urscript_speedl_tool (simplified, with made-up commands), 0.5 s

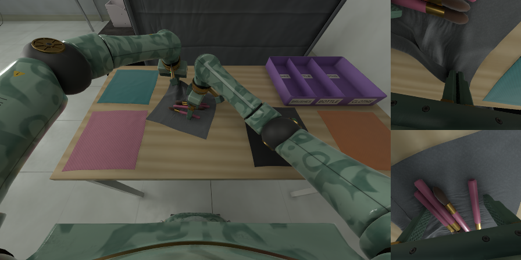R -7 447 402, -20 98 7, -37 -1 -93, 99. L -90 407 532, 0 94 34, -100 -3 9, 3. Base. Head 0 57. Camera 463, 0 84 54, 100 0 0

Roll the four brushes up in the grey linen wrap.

right: speedl(in_tool([0.000, 0.018, -0.001, 0.00, 0.00, 0.00]), a=5)
right: rq_move(40)
left: speedl(in_tool([0.000, 0.000, 0.000, 0.00, 0.00, 0.00]), a=5)
left: rq_move(247)
set_base([0.000, 0.000, 0.000])
set_head([0.00, 0.00])
